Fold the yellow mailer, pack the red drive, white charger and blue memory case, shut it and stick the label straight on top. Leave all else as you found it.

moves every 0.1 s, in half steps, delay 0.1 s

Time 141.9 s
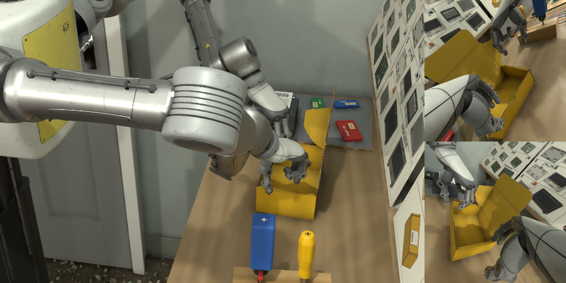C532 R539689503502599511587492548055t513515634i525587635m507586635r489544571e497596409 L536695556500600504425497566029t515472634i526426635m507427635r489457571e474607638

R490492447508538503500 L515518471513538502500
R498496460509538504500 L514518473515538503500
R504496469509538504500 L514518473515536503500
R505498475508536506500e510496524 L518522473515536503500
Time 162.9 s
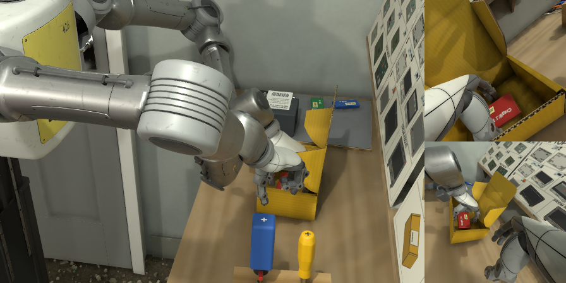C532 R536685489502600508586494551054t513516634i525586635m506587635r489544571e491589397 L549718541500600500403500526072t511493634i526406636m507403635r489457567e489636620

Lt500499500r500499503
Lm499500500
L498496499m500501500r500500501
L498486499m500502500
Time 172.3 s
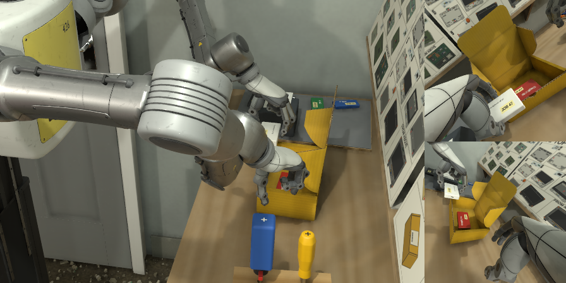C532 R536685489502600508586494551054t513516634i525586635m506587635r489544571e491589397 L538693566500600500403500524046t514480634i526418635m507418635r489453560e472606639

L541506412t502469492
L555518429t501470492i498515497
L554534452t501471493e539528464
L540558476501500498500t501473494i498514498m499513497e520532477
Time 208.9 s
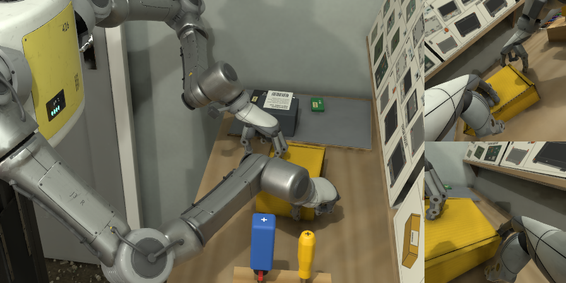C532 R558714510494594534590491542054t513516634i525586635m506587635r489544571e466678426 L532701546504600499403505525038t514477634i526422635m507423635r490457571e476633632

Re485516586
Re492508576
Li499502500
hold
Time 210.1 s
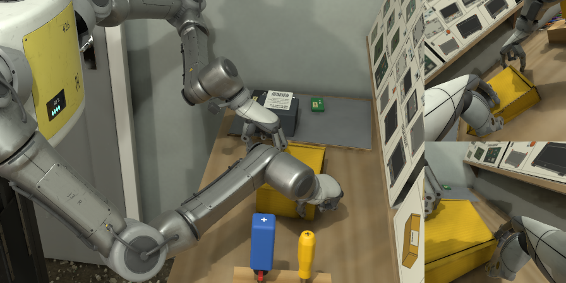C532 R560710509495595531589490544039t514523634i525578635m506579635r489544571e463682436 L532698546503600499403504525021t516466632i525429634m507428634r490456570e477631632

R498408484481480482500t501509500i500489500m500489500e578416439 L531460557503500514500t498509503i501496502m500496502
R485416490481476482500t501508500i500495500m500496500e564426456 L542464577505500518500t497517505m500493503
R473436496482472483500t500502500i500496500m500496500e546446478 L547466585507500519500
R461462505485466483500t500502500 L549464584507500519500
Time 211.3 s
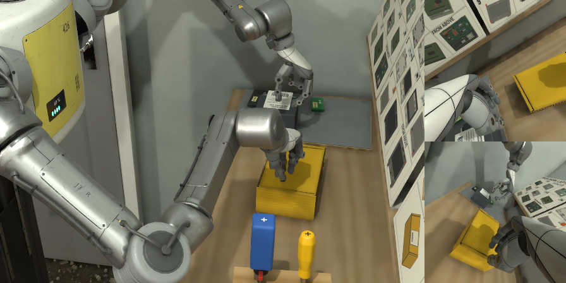C532 R540686511519598507538486591013t516536634i526565635m506565635r489544571e475663409 L551681589471596496404472504027t515471634i525427636m507427635r490457572e471598639

R450492510491466489500 L501502552496462509500e489490505
R462494506494474491500 L500502553496460509500e489494505
R473496504496482495500 L499502555496460509500e493494503
L500502553496462509500
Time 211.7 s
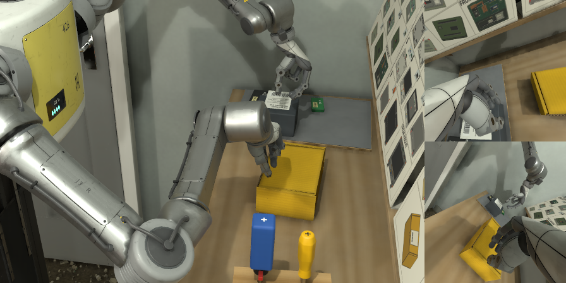C532 R532685513525597506517489598014t516536635i526565635m506565635r489544571e477659405 L551681601467593484409464478027t515471634i525427636m507427635r490457572e468595640

L499500552497462508500
R497502498500500500500 L497502554496462509500
L497500554494462508500
L499502552494462508500
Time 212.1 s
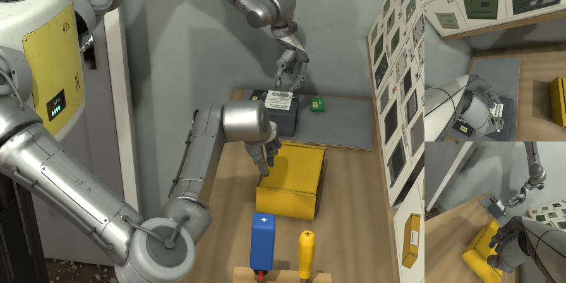C532 R531685514526596506514490598014t516536635i526565635m506565635r489544571e477658405 L552681612468590471421458456027t515471634i525427636m507427635r490457572e466593641

L499502552497462508500
L499502552496462509500
R499502497 L497500554496462509500
L497500554496462509500
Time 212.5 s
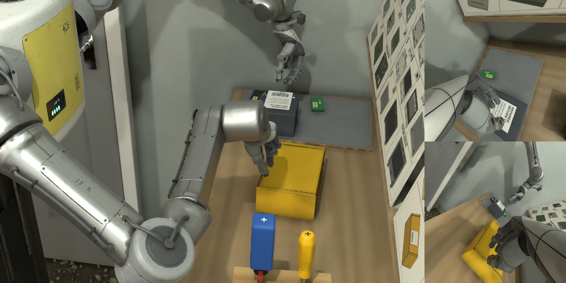C532 R531685514526596506515490598014t516536635i526565635m506565635r489544571e477659405 L552681623472587459438451438027t515471634i525427636m507427635r490457572e465593642

L497500554497462508500
L496502553496462509500
L496502553496462509500
L496502548496462509500
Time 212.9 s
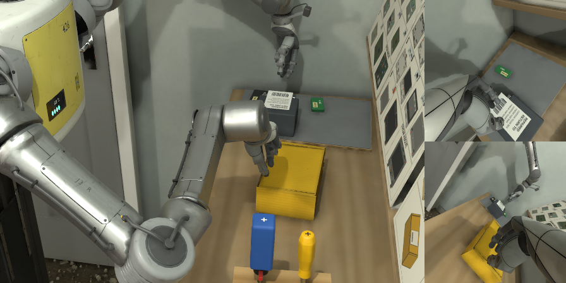C532 R531685514526596506515490598014t516536635i526565635m506565635r489544571e477659405 L552681634479583449461445426027t515471634i525427636m507427635r490457572e465593642

L497500544497466508500
L496500534498474506500
L497500522499484504500
L496500509499492502500
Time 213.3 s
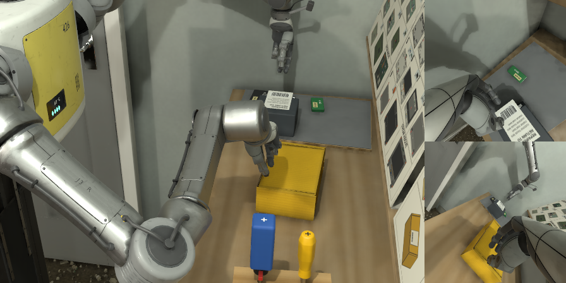C532 R531685514526596506515490598014t516536635i526565635m506565635r489544571e477659405 L553682643486581443481441421027t515471634i525427636m507427635r490457572e467594641

hold
hold
L498498496503500499500
hold
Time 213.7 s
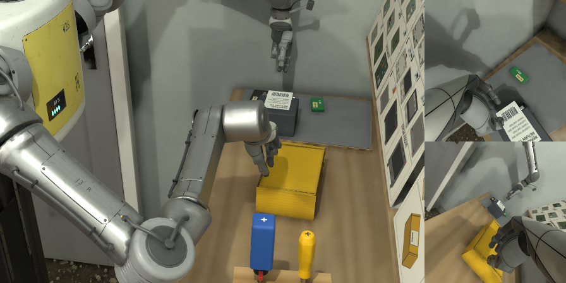C532 R531685514526596506515490598014t516536635i526565635m506565635r489544571e477659405 L553682644487580442483441421027t515471634i525427636m507427635r490457572e467595641

hold
L496512495
L497528493
L500552490
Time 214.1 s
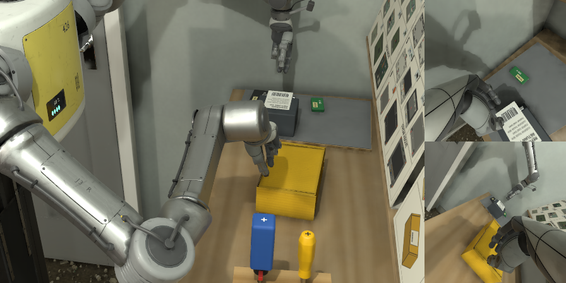C532 R531685514526596506515490598014t516536635i526565635m506565635r489544571e477658405 L553683643487581443483441421027t515471634i525427636m507427635r490457572e467595641

L500568486500502500500
L498570482e536548483
L496558478
L492536476
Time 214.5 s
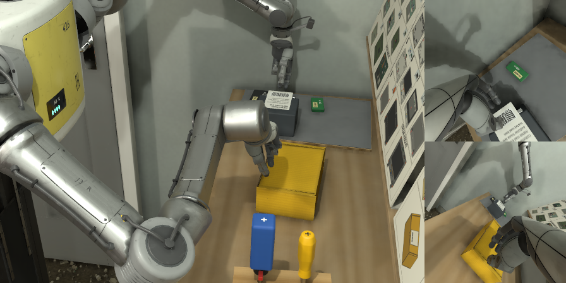C532 R531685514525597506515490598014t516536635i526565635m506565635r489544571e477658405 L554696641486581442482441422027t515471634i525427636m507427635r490457572e471601640

L487520472
L490506472
L492502473
L495500479
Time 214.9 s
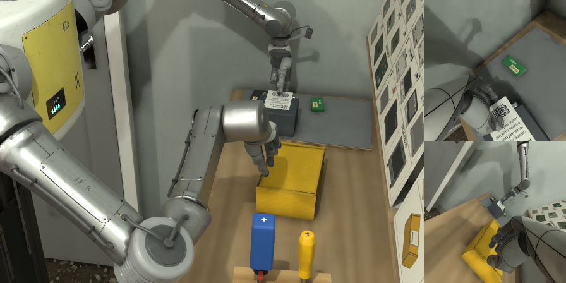C532 R531685514526596506515490598014t516536635i526565635m506565635r489544571e477658405 L552700636487581443482441421027t515471634i525427636m507427635r490457572e471602640

L495498487
hold
hold
hold
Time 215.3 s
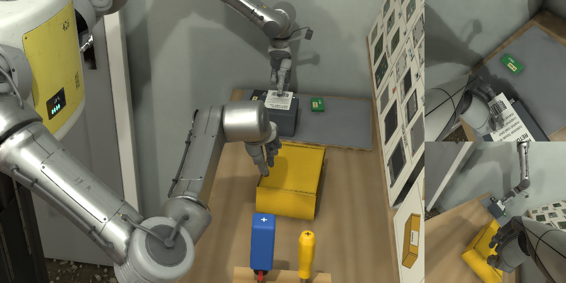C532 R531685514525597506515490598014t516536635i526565635m506565635r489544571e477658405 L552700634487581443482441421027t515471634i525427636m507427635r490457572e471602640

hold
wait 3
L497496498t500497500i500504500m500503500
L497494498t501495500i500505500m500505500
L497492501i500505500
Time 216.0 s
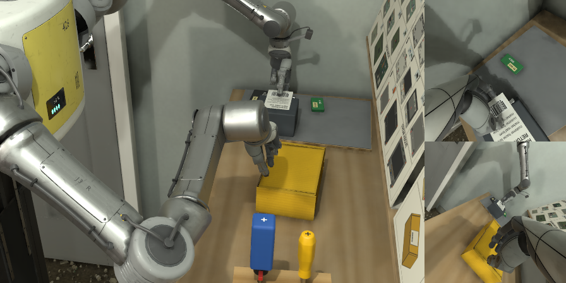C532 R531685514525597506515490598014t516536635i526565635m506565635r489544571e477658405 L552700634487581443482441421025t515470634i525429636m507428635r490457572e471602640

L498492503t501496500i500506500m500505500
L499488504i500505500m500505500
L498488503t500497501i500506500m500505500
L497488501i500506500m500505500
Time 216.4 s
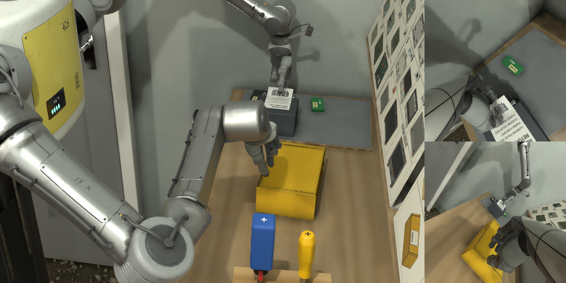C532 R531685514525597506515490598014t516536635i526565635m506565635r489544571e477658405 L552698635487581442482441421013t516465634i526436636m507435635r490457572e470601640

L497490498t501496500i500506500m500505500
L497490498t501494500i500506500m500505500
L495490497t501494500i500505500m500505500
L496492495t501495500m500505500
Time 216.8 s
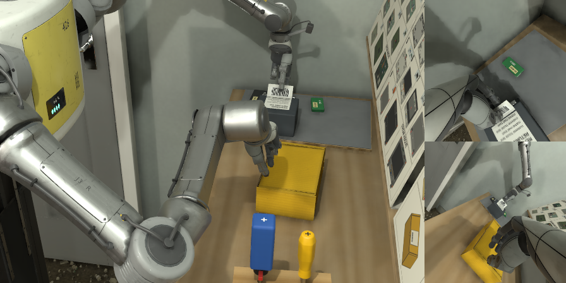C532 R531685514525597506515490598014t516536635i526565635m506565635r489544571e477658405 L552696636487581443482441421002t517460635i526443636m507441635r490457572e470600640

L496494495t501495500i500502499
Lt501485494i498509496m499506496r500500498
Lt503470486i495516493m499512492r500500497
Lt505460476i493522489m498517488
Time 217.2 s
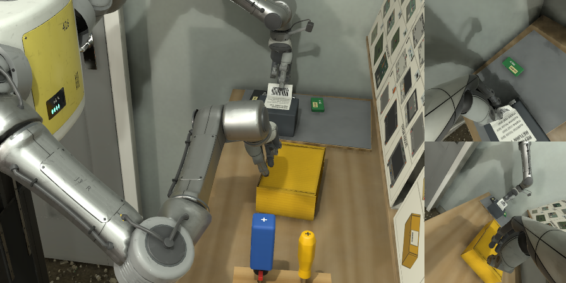C532 R531685514525597506515490598014t516536635i526565635m506565635r489544571e477658405 L552695635487581443482441421000t517457635i526445636m506444635r490457571e470600640

Lt505462478r500500497
Lt505462478i495523489r500500497
L496496495t505463479i494522490m497517490r500500497
L496490492t505463479r500500497
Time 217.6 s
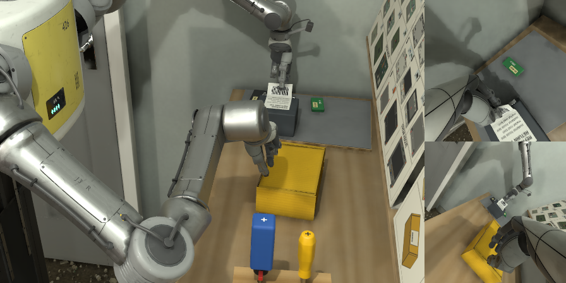C532 R531685514526596506515490598014t516536635i526565635m506565635r489544571e477658405 L552695635487581443482441421000t518455634i526445636m508445634r490457567e470600640

L495482487t505463479i493522489r500500497
L492474483t505462479r500499497
L491466477t505462478r500499497
L492456476t505462479i494521490
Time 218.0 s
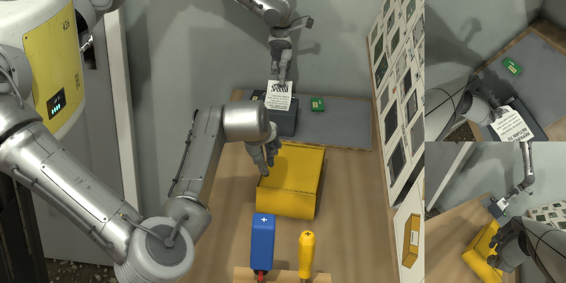C532 R531685514525597506515490598014t516536635i526565635m506565635r489544571e477658405 L552691633487581443482441421000t518456634i526446636m507445634r490456563e468598641

L494448474t505462479r499499498
L493440471t504462479
L490432472t504462478r499499499
L492428468500504500500t504462478r500498499
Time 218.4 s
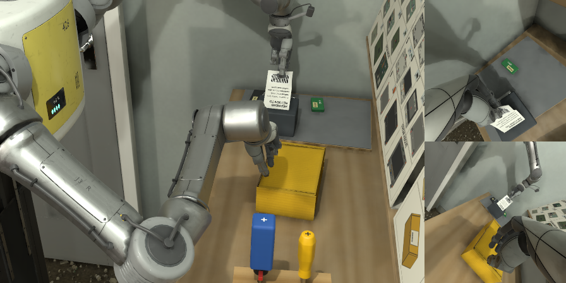C532 R531685514525597506515490598014t516536635i526565635m506565635r489544571e477658405 L551679628487581443482441421000t518456634i525446636m507445634r489455561e466593642

L496444456500514500500t504462478
L499466441499526502500t504462478
L502488429499534502500t504462478
L504498423499540502500t504462478e534516485
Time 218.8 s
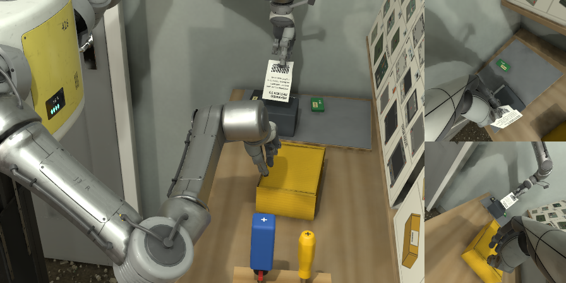C532 R531685514526596506515490598014t516536635i526565635m506565635r489544571e477658405 L550669619480581445472442424000t518456634i525446636m507445634r489453560e464589642

L505502421500542500500t504462478e538518483
L503502420500542500500t504462478e538522483
L502504422500540500500t504462478e538524483
L502504422500540500500t504462478e541520479
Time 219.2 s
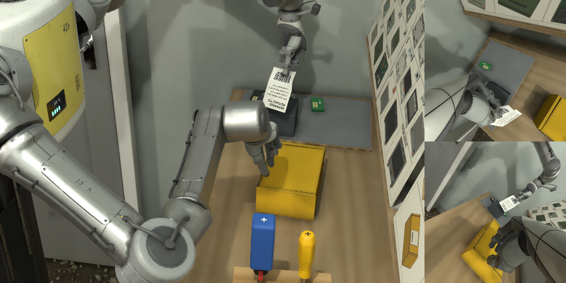C532 R531685514525597506515490598014t516536635i526565635m506565635r489544571e477659405 L551670603465581453451442435000t518455634i525446636m507445634r489453560e471591639

L502504422500540500500t504462478
L502504419499540502500t504462479
L502502419497540501500t504462479
L503502420498540499500t504462479
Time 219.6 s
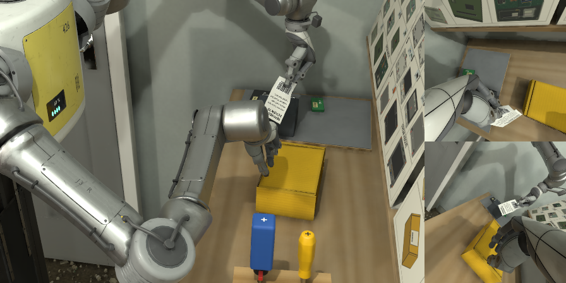C532 R531685514525596506515490598014t516536635i526565635m506565635r489544571e477659405 L551670588453581465435441452000t518456634i525446636m507445634r489453560e479594634

L502504422500540500500t504462479
L502504419500540500500t504462479
L500504418500540500500t503462479
L500504418500540500500t503462479
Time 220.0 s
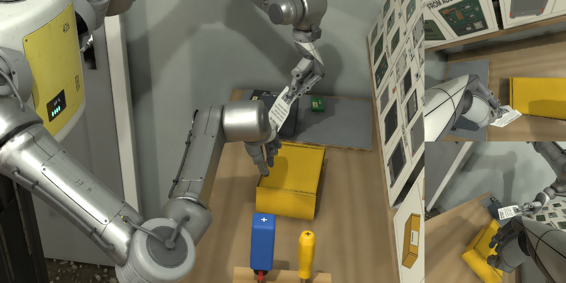C532 R531685514525597506515490598014t516536635i526565635m506565635r489544571e477659405 L552671573445581480424441473000t518456634i525446636m507445634r489453560e488598628

L501504421500540500500t503462479
L501502421498540499500t503462479e539510461
L499504420498540499500t503462479m498516491
L499502420500540500500t503462479
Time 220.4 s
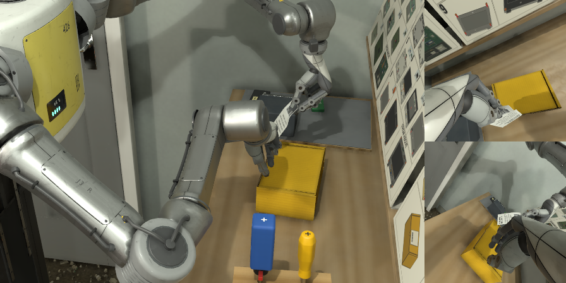C532 R531685514525597506515490598014t516536635i526565635m506565635r489544571e477659405 L553671557441581497419441496000t518456634i525446636m507445634r489453560e497602620

L499504422500538500500t503462479
L499502430500536500500t503462479
L497504445500526500500t503462479
L496502463499516497500t503462479
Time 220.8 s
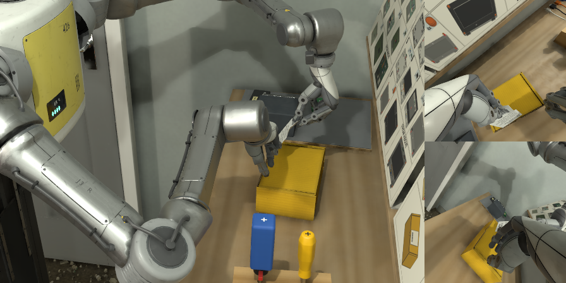C532 R531685514525597506515490598014t516536635i526565635m506565635r489544571e477659405 L553672543442581513421441517000t518456634i525446636m506445634r489453560e505604609

L498500482499508497500t503462479
L497500493t503462479
Lt502462479
Lt502462479
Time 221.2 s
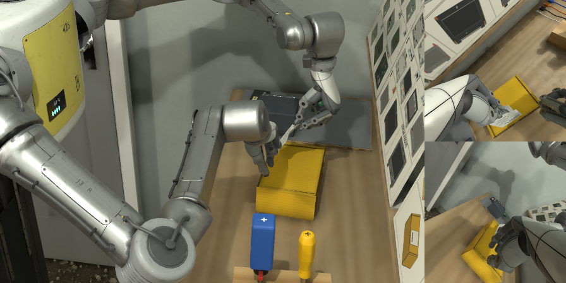C532 R531685514525596506515490598014t516536635i526565635m506565635r489544571e477659405 L553672540444581516422442522000t518456634i525446636m506445634r489453560e507605606

L497502498t502462479
L495508497502500501500t502462479
L493518496503502499500t502462479
L491534492506504499500t502462479
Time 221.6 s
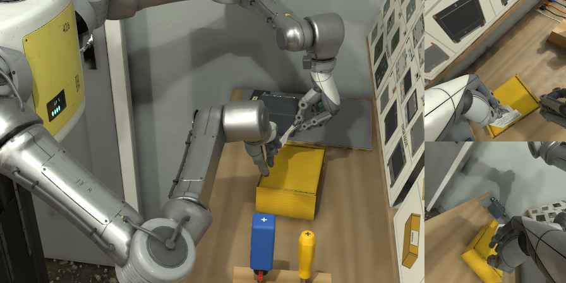C532 R531685514525596506515490598014t516536635i526565635m506565635r489544571e477659405 L553673540444581516422441521000t518456634i525446636m506445634r489453560e507606606

R497502501 L491548492507504497500t502462479
R502502508 L500552490506502499500t502462479
R508504524 L510550490t501462479
R516508547 L518546491503500499500t501463479
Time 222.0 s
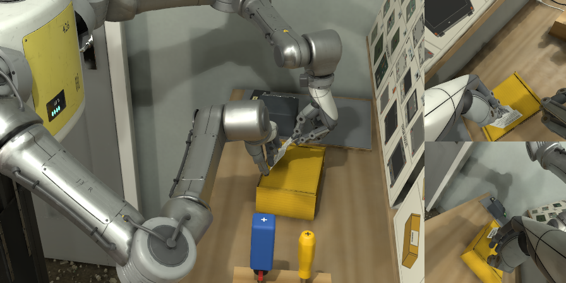C532 R531685515525597506515490598014t516536635i526565635m506565635r489544571e478659406 L553682539445581520422441521000t518456634i525446636m506445634r489453560e509610603

R522512568 L520544492t501463479
R526514580 L519540493t501463479i494521490
R527516581 L513536495t501462479e503512492
R524524572 L509532494t501462479e501512496
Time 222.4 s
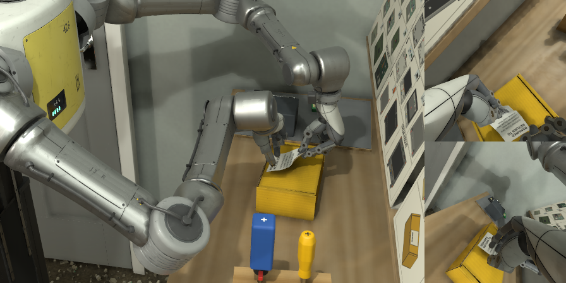C532 R537687530525597506515490598014t516535635i526565635m506565635r489544571e482658419 L558691538444580521422441520000t518456634i526446636m506445634r489453560e511616599

R521530558 L507528493t501462479i493520491
R520538542 L503524495t501462479
R519544530 L501514496t501462479i493519491
R513540513 L498508496t501462479
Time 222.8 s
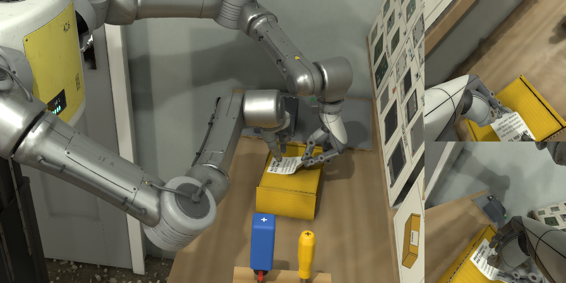C532 R542694541525597506514490598014t516535635i526565635m506565635r489544571e485658432 L560696537445581521422441520000t517456634i527447636m506445634r489453560e512618596

R506534502 Lt501462479
R502530497 Lt501462479
R499526497 L497500498t500462479
R498524496 Lt500462479
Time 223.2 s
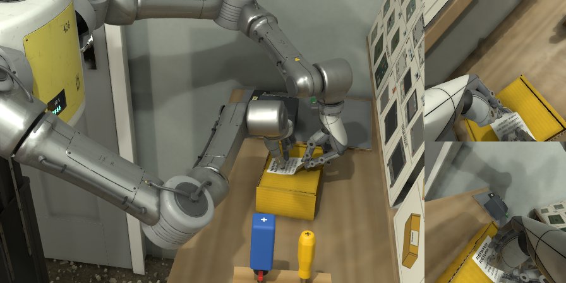C532 R544700543526596506514490598014t516535635i526565635m506565635r489544571e484660436 L560697537445581521422441520000t518456634i527446636m506445634r489453560e512619596

R497526498 Lt500462479
Rt500499500 Lt500462479
Lt500462479
Lt500462479i492520490
